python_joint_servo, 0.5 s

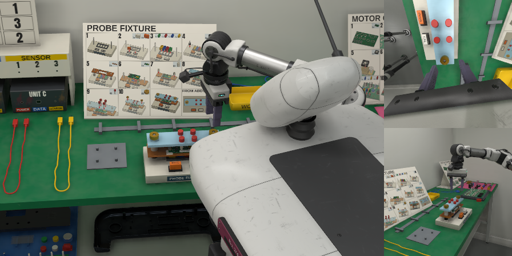R joints 65 113 -78 104 -65 95 -42, 692 -64 157, 0 0 -100, 100 -8 0, 52. Torso joints 505. Camera -642 568 1205, 74 -32 -60, -37 -93 3
arm.servo_j([1.138, 1.974, -1.360, 1.823, -1.127, 1.663, -0.740])
arm.gripper.move(0.052)
torso.move(0.505)

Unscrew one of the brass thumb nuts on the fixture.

arm.servo_j([1.146, 1.969, -1.366, 1.817, -1.131, 1.660, -0.606])
